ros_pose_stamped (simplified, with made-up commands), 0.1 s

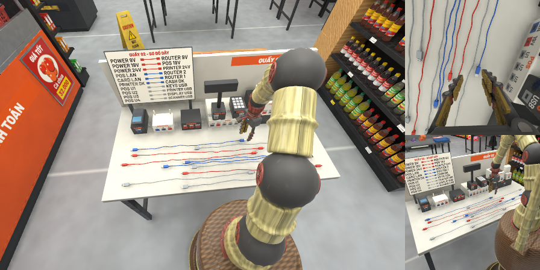R 507 -295 897, 0 0 -100, 100 4 0, 50. Base. Camera 45 161 1734, 54 -21 -82, -36 -93 0
pose: {position: {x: 0.5072, y: -0.2949, z: 0.8975}, orientation: {x: -0.694, y: -0.720, z: 0.001, w: 0.002}}
gripper: {position: 0.0502}
base: {forward: 0.0000, left: 0.0000, turn_left: 0.000}

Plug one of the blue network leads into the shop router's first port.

pose: {position: {x: 0.5213, y: -0.2878, z: 0.8734}, orientation: {x: -0.760, y: -0.650, z: -0.001, w: -0.001}}
base: {forward: 0.0003, left: 0.0001, turn_left: 0.000}
